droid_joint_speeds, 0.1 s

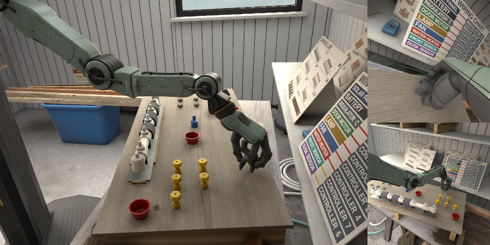R joints 33 46 45 -8 -55 14, 736 -434 768, 1 1 -100, 71 -70 0, 37, tips 19 28 148, 30 84 150, 9 84 149, -14 52 67. Torso joints 566. Base. Camera 396 -1098 1264, 19 88 -44, 97 -24 -7

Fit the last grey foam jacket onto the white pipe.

[0.02, -0.37, 0.85, 0.09, -0.46, -0.15, 0.81, 0.000, 0.000, 0.000, 0.000, 0.000, 0.000, 0.000, 0.000, 0.000, 0.000, 0.000, 0.000, 0.000, 0.000, 0.000, 0.00]
